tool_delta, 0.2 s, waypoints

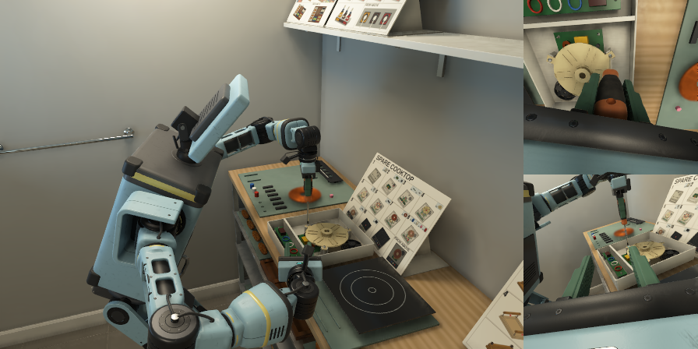R 77 650 917, 4 1 100, 100 -1 -4, 50. L 141 663 1293, 0 100 -1, 1 1 100, 33. Base. Camera 855, -2 42 91, 100 4 0

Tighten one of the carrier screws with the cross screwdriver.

R500500500 L500498498500500450468 B500500500
